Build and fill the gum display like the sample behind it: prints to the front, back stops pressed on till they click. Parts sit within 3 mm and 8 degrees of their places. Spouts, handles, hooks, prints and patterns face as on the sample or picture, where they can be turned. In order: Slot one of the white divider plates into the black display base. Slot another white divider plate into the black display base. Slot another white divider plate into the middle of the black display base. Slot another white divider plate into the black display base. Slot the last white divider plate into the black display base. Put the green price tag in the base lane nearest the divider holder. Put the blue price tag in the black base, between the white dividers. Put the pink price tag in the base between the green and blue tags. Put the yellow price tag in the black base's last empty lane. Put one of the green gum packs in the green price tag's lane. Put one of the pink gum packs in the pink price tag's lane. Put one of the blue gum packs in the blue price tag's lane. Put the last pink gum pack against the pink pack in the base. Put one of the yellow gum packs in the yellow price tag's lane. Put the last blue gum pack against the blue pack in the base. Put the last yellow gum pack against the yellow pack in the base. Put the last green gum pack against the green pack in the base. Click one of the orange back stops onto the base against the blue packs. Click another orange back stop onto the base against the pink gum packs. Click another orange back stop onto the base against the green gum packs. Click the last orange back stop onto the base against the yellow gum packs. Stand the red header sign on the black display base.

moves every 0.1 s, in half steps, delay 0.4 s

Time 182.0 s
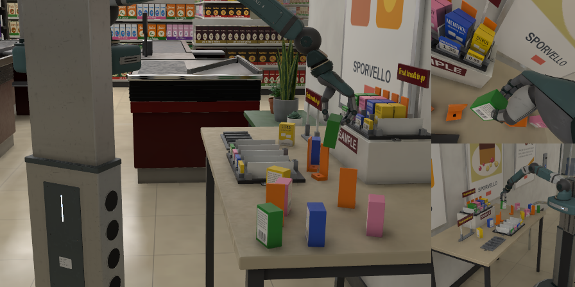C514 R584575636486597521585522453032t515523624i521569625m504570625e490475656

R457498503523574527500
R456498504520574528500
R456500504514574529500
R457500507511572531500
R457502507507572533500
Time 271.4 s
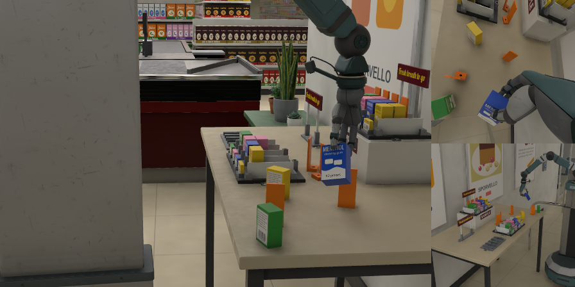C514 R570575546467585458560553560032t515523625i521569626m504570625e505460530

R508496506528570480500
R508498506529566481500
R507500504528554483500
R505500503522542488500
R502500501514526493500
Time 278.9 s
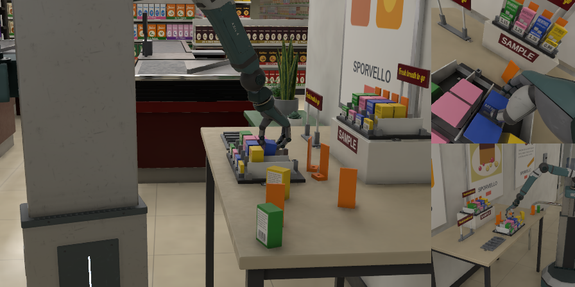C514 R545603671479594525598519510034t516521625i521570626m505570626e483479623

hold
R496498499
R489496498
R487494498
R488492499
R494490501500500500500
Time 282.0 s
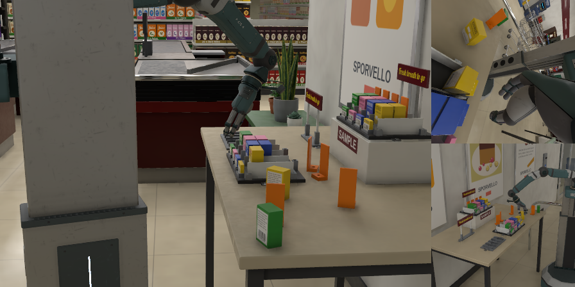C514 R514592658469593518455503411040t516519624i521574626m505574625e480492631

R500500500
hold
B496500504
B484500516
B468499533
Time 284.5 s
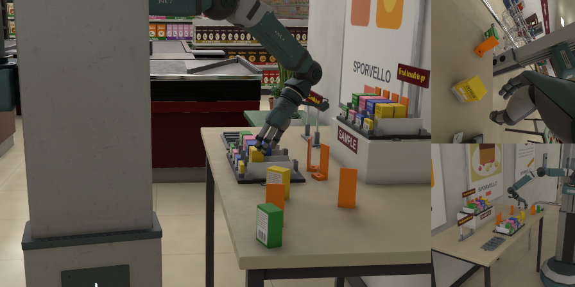C514 R541593613472594520439499420040t516519624i521574626m505574625e504495592

hold
hold
hold
hold
R500512500t499497500i500503500m499503500
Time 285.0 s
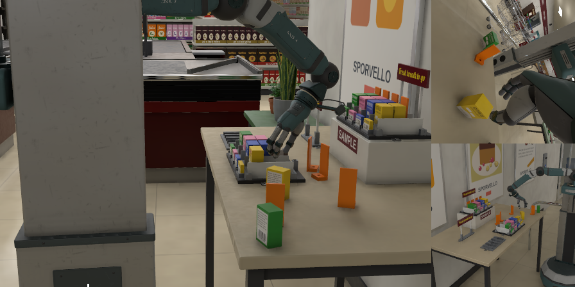C514 R545593607473594521435499424040t516519624i521574626m505574625e507495588

R499522502
R499526502
R501522503t500499500m500501500
R502512501
hold
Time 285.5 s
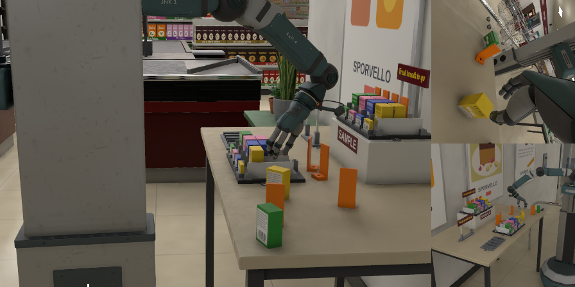C514 R545595608473594521435499424044t515517624i521576626m504576625e507497588

hold
hold
hold
hold
hold
R499518502
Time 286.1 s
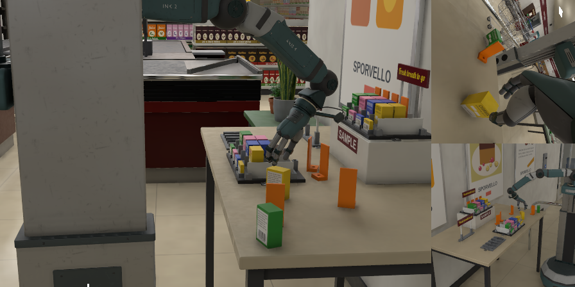C514 R545598608473594521435498424046t515517624i521577626m504577625e507501588

R499538502
R497544501
R500538500
R500522500
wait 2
Rt500505500i500494500m500495500
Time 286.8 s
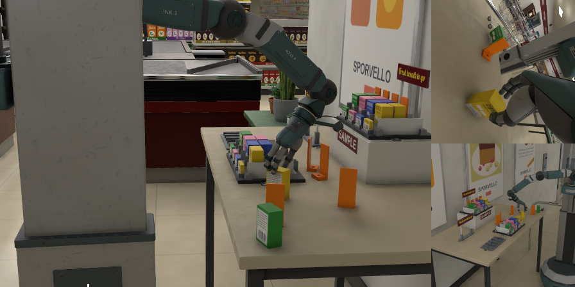C514 R545607608473594521435498424046t515516624i521577626m504577625e507509589

hold
Rt500505500i500494500m500495500
Rt500505500i500494500m500495500
Rt500504500i500494500m500495500
Rt500499500i500499500m500495500
Rt500503499i499497499m500499499
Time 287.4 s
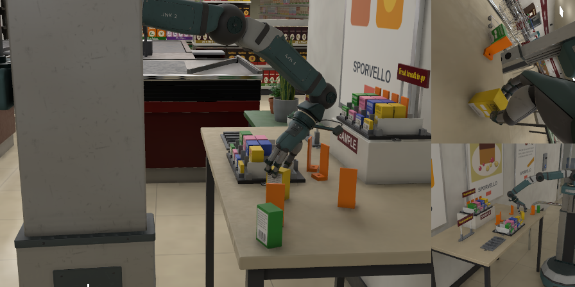C514 R545607608473594521435498424036t515521624i521571626m504572625e507510588

Rt501508498i499495498
Rt501511498m500500499
Ri500495499m500498500
R500496500t500508499i500494499
R500476500m500497499
R500452500
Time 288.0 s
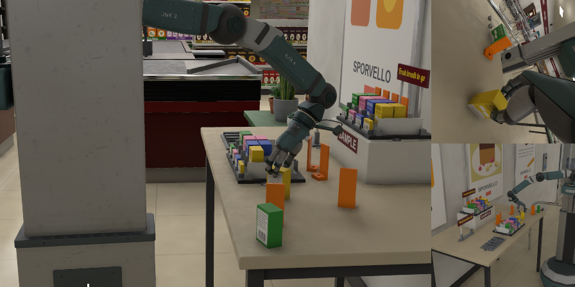C514 R545607608473594521435498424032t515522624i521569625m504570625e507510588

R499422497503498499500
R500408493511490498500
R501422484531474497500
R502448472548456493500
R502470465553446492500
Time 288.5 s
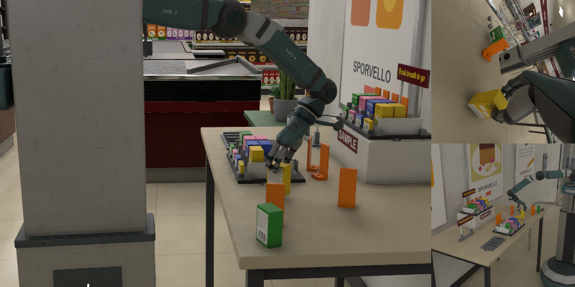C514 R545601608473594521435499424032t515522624i521569625m504569625e507499588

R503480466551442488500
R501486469547440483500
R502488472544436481500
R501490474538434479500
R501492474533432479500
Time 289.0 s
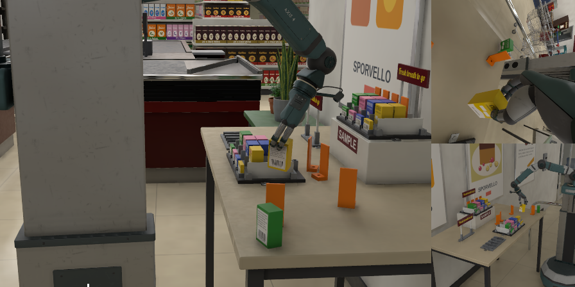C514 R545585602466583545470536412032t515522624i521569625m504569625e505472580

R499492476529430478500
R501492477524428475500
R500494478520428473500
R498494477515428474500
R497494479511428473500
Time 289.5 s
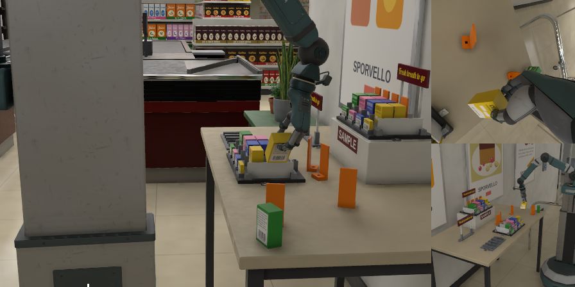C514 R545582594451574546530564429032t515522624i521569625m504569625e501459572

R494494479506426470500
R494494479501426469500
R493494481498428470500
R491496482494428469500
R491496482489428469500
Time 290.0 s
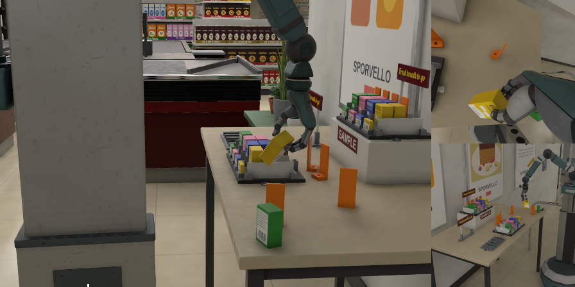C514 R545581588447581524576558470032t515522624i521569625m504569625e496451568

R491498482485430468500
R488498482483432467500
R488498482481434468500
R488500482478438468500
R490500486481452475500
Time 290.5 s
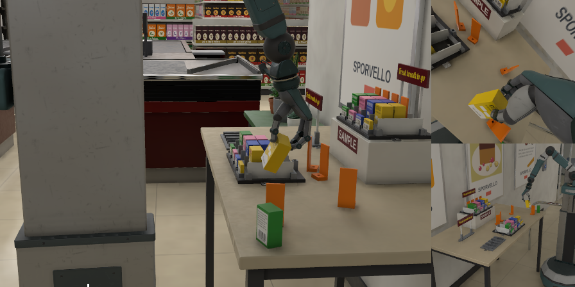C514 R543580582468594489591533526032t515522624i521569625m504569625e491445566

R492500490485468483500
R496500495491484492500
R498500499497494498500
R500500500
hold
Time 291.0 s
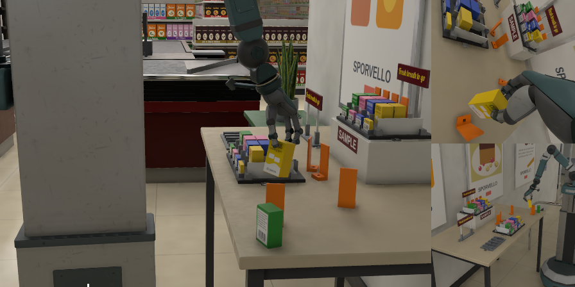C514 R542580576508593464572519567032t515522624i521569625m504569625e489442566

hold
B504500498
B510500495
B518500491
B525500488
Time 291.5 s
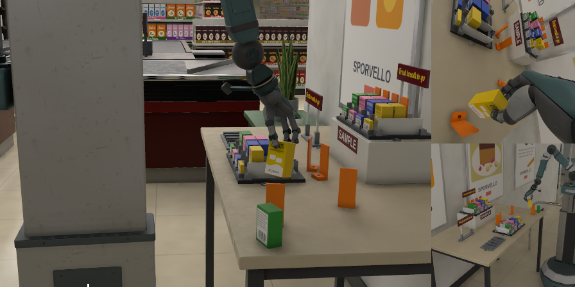C514 R542580576510593463570519569032t515522624i521569625m504569625e489442566

B532500484
B538499481
Rt500509498i500495499m500499500 B544499478
R500500500 B550499476
B556499474
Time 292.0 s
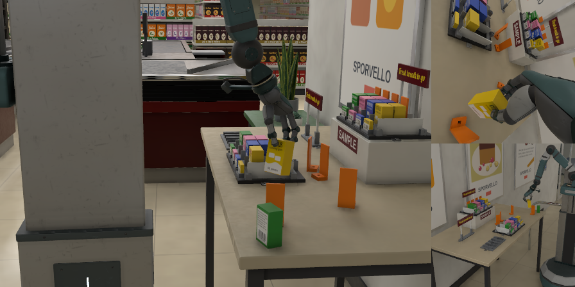C514 R542580584509593463573519566032t515522624i521569625m504569625e489442574

B561498471
B565498469
B567498468
B570498468
B573498466
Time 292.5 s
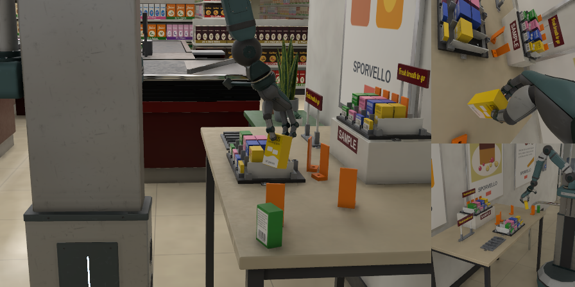C514 R543580599505593462578519559032t515523624i521569626m504570625e490442596

B574498465
B574497464
B573497464
B572497466
B571498468
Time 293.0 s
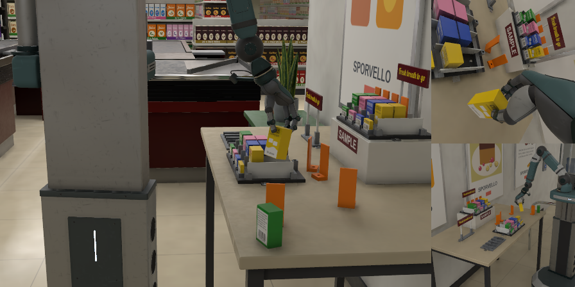C514 R548580625500592462586519548032t515523624i521569626m504570625e493442626

B569498469
B564498470
B560498471
B556498474
B552499476
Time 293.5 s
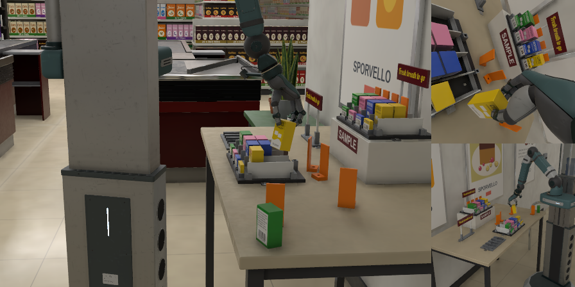C514 R555580648495592462591520537032t515523624i521569626m504570625e501442655

B546499480
B540499481
B532499484
B525499488
B518499492
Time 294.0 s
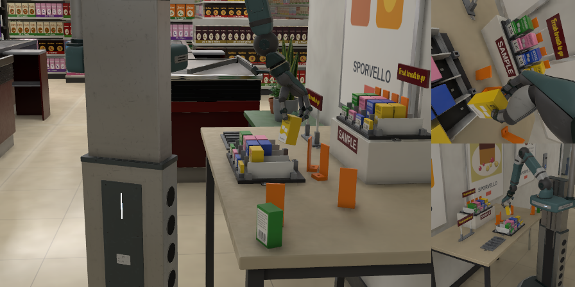C514 R561580662492592463594520529032t515523624i521569626m504570625e510442677

R500498500 B512499495
hold
hold
hold
hold
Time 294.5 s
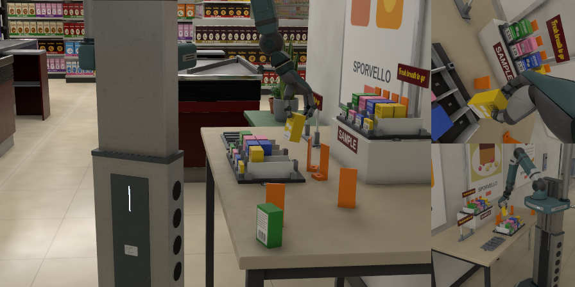C514 R565580669491592463595519525032t515523624i521569626m504570625e514442686

hold
hold
Rt501508499i500494499m500497499
hold
hold
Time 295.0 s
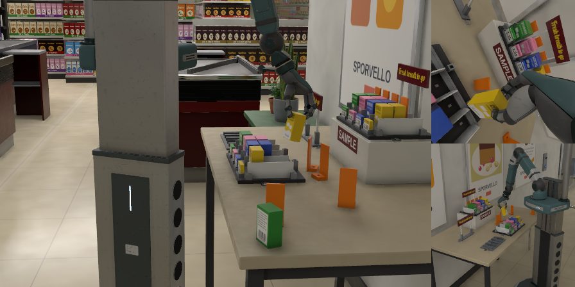C514 R565580669491593463595519525032t515523624i521569626m504570625e514442686

R498496499 B500500500
R491482489500504500500
R478472476500508500500
R455478456499514497500
R437498439499520497500
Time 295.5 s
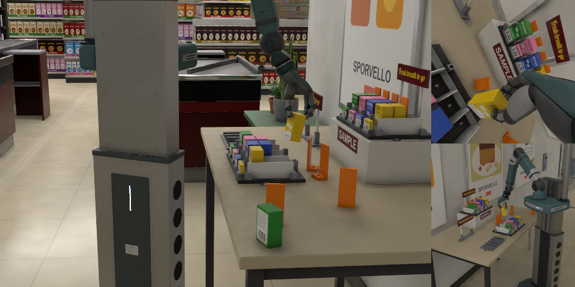C514 R565580669491592463595519525032t515523624i522569626m504570625e514442686

R439532440499522497500
R449562454500516500500
R472566474500508500500
R491552489
R497528498
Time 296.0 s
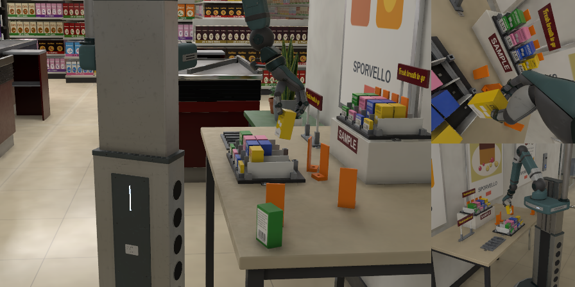C514 R553579658488593465598517511032t515523624i522569626m504570625e509440680

R496508499500500500500
hold
hold
hold
hold
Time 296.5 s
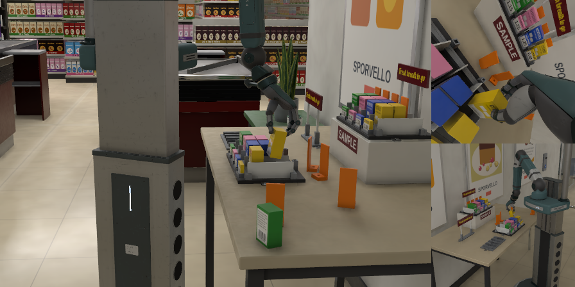C514 R550590655486593465598518508032t515523624i522569626m504570625e515448674

hold
R499512497
R499526497502502501500
R495536497
R491540499
R488540499500500500500
R490534501
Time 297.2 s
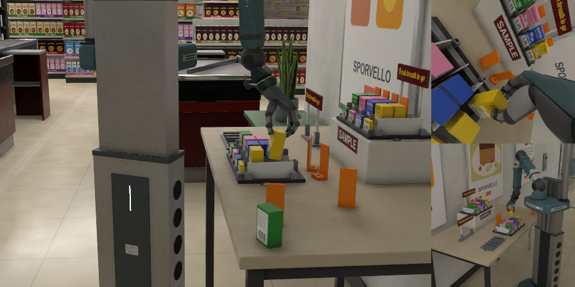C514 R549593654485593465598518507032t515523624i522569626m504570625e517450673

R493528500
R493522500500500500500
hold
R497502501
hold
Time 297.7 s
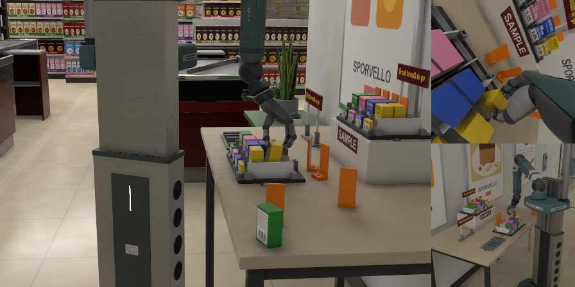C514 R547603654485593465598519506032t515523624i522569626m504570625e522459670

hold
R500500500
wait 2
Rt501504499i500497499m500499500
Rt501500500i500499500m500499500
Rt500498500i500502500m500502500
Rt500496500i500505500m500505500
hold
Rm500502500
Ri500501500
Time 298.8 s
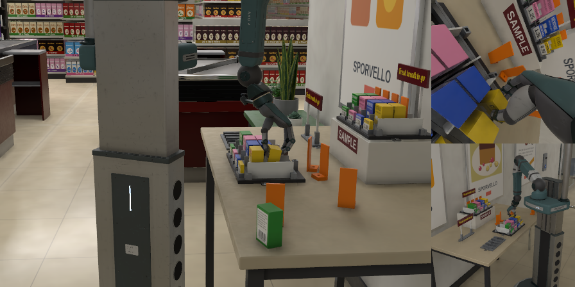C514 R547604654485593465598519506035t515521625i522570626m504571625e522461669

hold
R497498501
R491492499
R488488499
R491488499500500500500
R496490499
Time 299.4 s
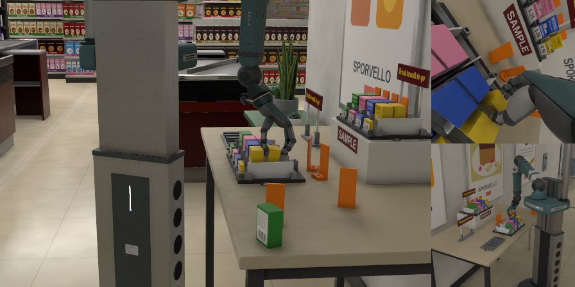C514 R546604654485593465598519506041t515518624i522574626m504574625e522460669

R497490501
R497484501
R498474499
R505458503499502497500t500501500i500501500
R518440512503506492500
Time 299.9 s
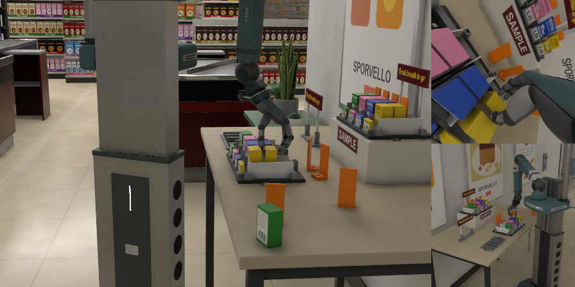C514 R544601654484592465598519506041t515518624i522574626m504574625e520458669

R529444522504510486500
R534468525507510483500
R528490519504508486500
R517498511503504492500
hold
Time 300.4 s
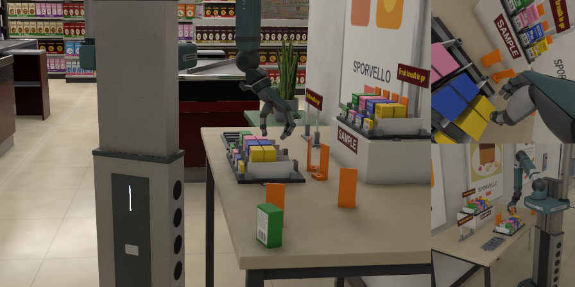C514 R549589657490594468599511502041t515519624i522575626m504574625e515448674

Ri499499500
R500500500
B499500501
B494500502
B488500504
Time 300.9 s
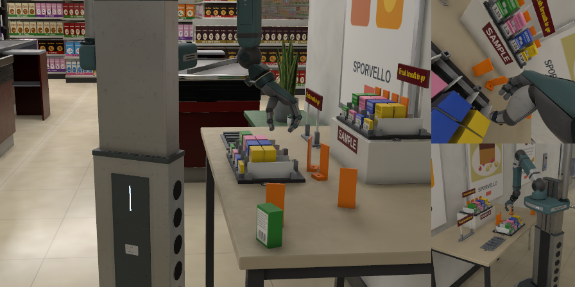C514 R552588659494595470600506499041t515519624i522575626m504574625e516448676

B482500506
B476500508
B469500510
B463500512
B458500514
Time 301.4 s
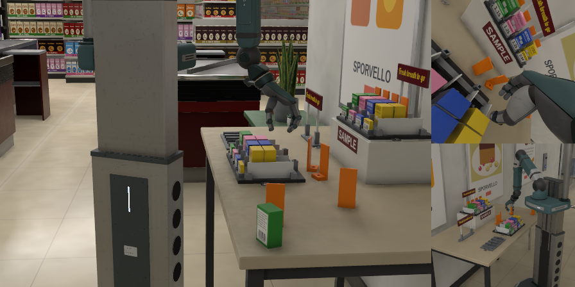C514 R550588656494595470600506501040t515519624i521574626m504574625e514448673

B453499517
B448499519
B443499520
B439499521
B436499523
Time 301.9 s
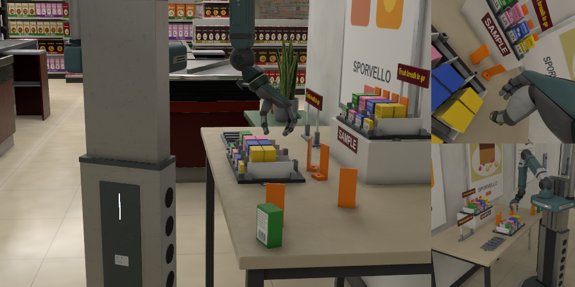C514 R545588643495595469600507505040t515519624i521574626m504574625e508448657

B433499524
B430498525
B428498527
B426498526
R500500500 B426498525
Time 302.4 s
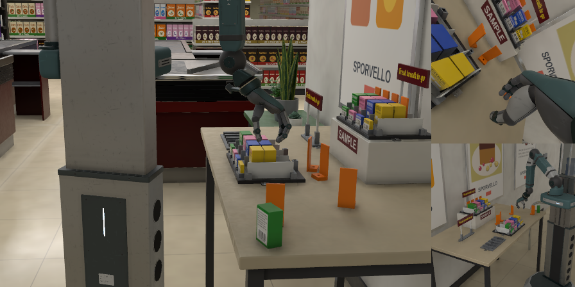C514 R538588619498595469599506513040t515519624i521574626m504574625e500448631

B425498526
B425498526
B426498526
B427498526
B429498525
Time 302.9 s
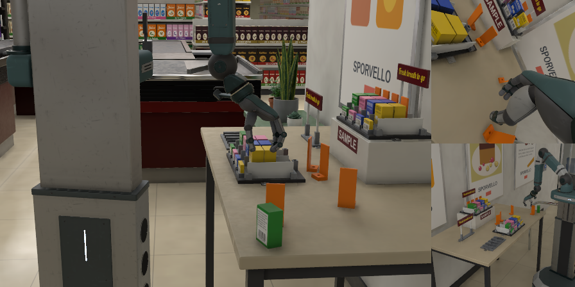C514 R531588589501595469597506524040t515519624i521574626m504574625e492448599

B431498524
B433498523
B436499522
B440499520
B445499520
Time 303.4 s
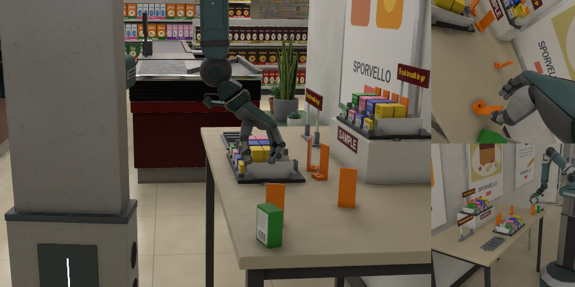C514 R528588561504595469594506533040t515519624i521574626m504574625e488448568

B450499519
B454499516
B459499514
B465499512
B471499509
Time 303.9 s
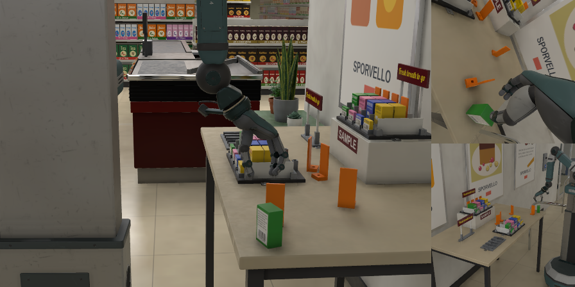C514 R527588540506595470592506540040t515519624i521574626m504574625e487448542

B477500507
B484500505
B490500505
hold
hold
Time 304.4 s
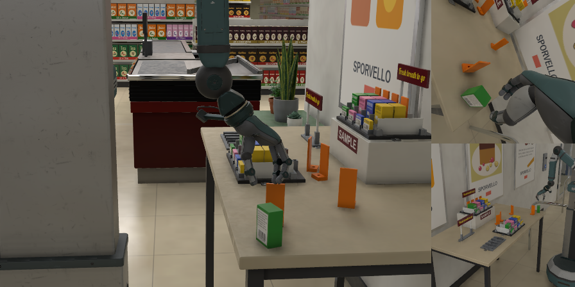C514 R527588527508595470590506544040t515519624i521574626m504574625e488448526

hold
R506502516504502498500t500497500i500503500m500503500 B500500500
R512508529509504494500
R515526539512506493500t500498500
R513542538511506495500
